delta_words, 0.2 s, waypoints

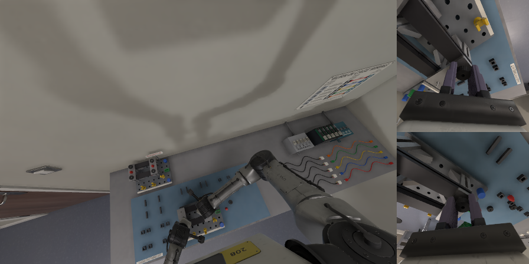R 35 869 -49, 0 100 0, 48 0 88, 24. L -79 869 -156, 0 100 0, -49 0 -87, 25. Base. Camera 1012, 0 90 43, 100 0 0

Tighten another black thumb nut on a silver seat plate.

R down 1 cw 28 close 24 L right 1 away 1 cw 27 close 25 B500500500
